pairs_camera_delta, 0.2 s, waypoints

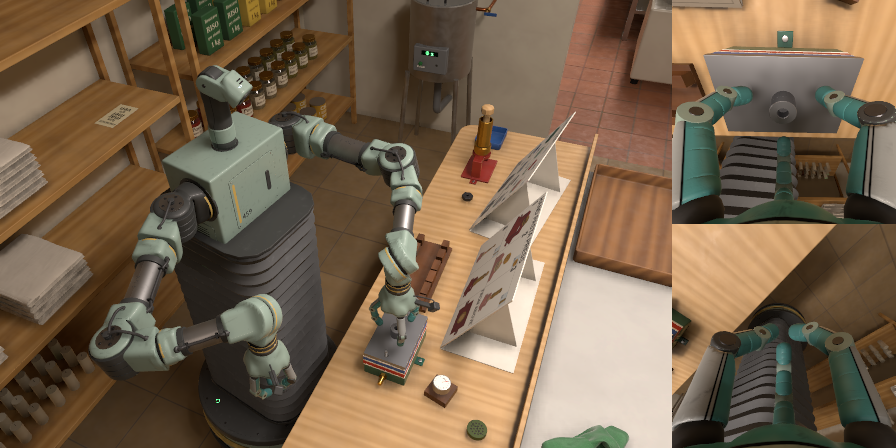R -138 354 1260, 5 74 67, -99 -7 15, 14, tips 0 -15 147, 13 8 147, -13 8 146. L 153 257 1444, 6 74 67, 10 66 -74, 75, tips 0 45 147, 39 -23 147, -39 -23 146. Base. Camera 1278, -5 -74 -67

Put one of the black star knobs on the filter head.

R: position x=-1 y=+1 z=+0 rotation rx=+0.0 ry=+0.3 rz=-0.2 grip=-1 thumb thumb_x=+0 thumb_y=+1 thumb_z=-1 index index_x=-1 index_y=+0 index_z=-1 middle middle_x=+1 middle_y=+0 middle_z=+0 | L: position x=+8 y=-43 z=+2 rotation rx=-0.2 ry=-3.7 rz=-3.3 grip=+1 thumb thumb_x=+0 thumb_y=+0 thumb_z=+0 index index_x=+0 index_y=+0 index_z=+0 middle middle_x=-1 middle_y=+0 middle_z=+1 | base forward=+0 left=-1 turn_left=+0.0
